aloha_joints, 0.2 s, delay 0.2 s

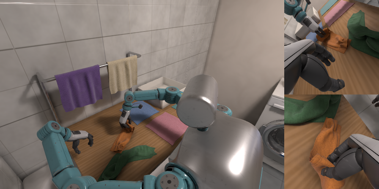R joints 104 10 -90 60 104 -74 -43, 595 -27 62, 1 -28 -96, -2 96 -28, 7, tips 16 28 125, 21 51 126, 3 51 125. L joints 89 40 -48 61 100 -100 -69, 597 286 132, 0 -1 -100, 1 100 -1, 50, tips 15 -14 124, 21 -79 126, 4 -79 125. Torso joints 185. Base. Camera 30 456 762, 57 -64 -51, -75 -66 -1
[1.561, 0.699, -0.843, 1.058, 1.749, -1.752, -1.196, 0.52, 0.015, -0.014, 0.124, 0.021, -0.079, 0.126, 0.004, -0.079, 0.125, 1.811, 0.179, -1.573, 1.048, 1.810, -1.296, -0.758, 0.08, 0.016, 0.028, 0.125, 0.021, 0.051, 0.126, 0.003, 0.051, 0.125, 0.185, 0.000, 0.000, 0.000]

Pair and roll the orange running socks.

[1.559, 0.699, -0.843, 1.057, 1.749, -1.751, -1.198, 0.52, 0.015, -0.014, 0.124, 0.021, -0.080, 0.125, 0.004, -0.079, 0.125, 1.853, -0.041, -1.662, 0.828, 1.798, -1.418, -0.901, 0.00, 0.016, 0.043, 0.122, 0.020, 0.043, 0.123, 0.004, 0.048, 0.124, 0.186, 0.000, 0.000, 0.000]
